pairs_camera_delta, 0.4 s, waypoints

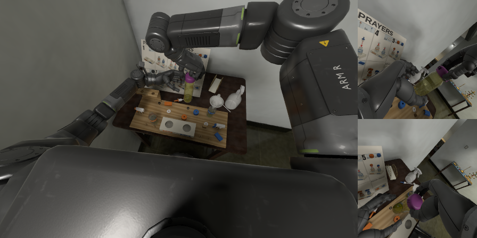R 49 -183 520, 0 41 91, 99 -13 6, 40, tips 15 20 124, 24 75 125, 6 74 125, -10 43 56, -22 42 51. L 17 -177 601, 82 56 -11, -56 76 -33, 70, tips 15 -4 124, 21 -89 125, 4 -89 125, -13 -89 121, -28 -91 108. Base. Head 6 64. Camera 1452, 0 -43 -90

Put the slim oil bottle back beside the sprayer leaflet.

R: position x=+3 y=+8 z=-13 rotation rx=-0.6 ry=-9.7 rz=-21.8 grip=-14 thumb thumb_x=+2 thumb_y=+18 thumb_z=-4 index index_x=-1 index_y=-10 index_z=-2 middle middle_x=+0 middle_y=-8 middle_z=-2 ring ring_x=+0 ring_y=+0 ring_z=+0 little little_x=+1 little_y=-1 little_z=+0 | L: position x=+0 y=+0 z=+0 grip=-1 thumb thumb_x=+0 thumb_y=-1 thumb_z=+0 index index_x=+0 index_y=+0 index_z=+0 middle middle_x=+0 middle_y=+0 middle_z=+0 ring ring_x=+0 ring_y=+0 ring_z=+0 little little_x=+0 little_y=+0 little_z=+0 | base forward=+0 left=+0 turn_left=+0.0 | head pan=-0.1 tilt=+0.0
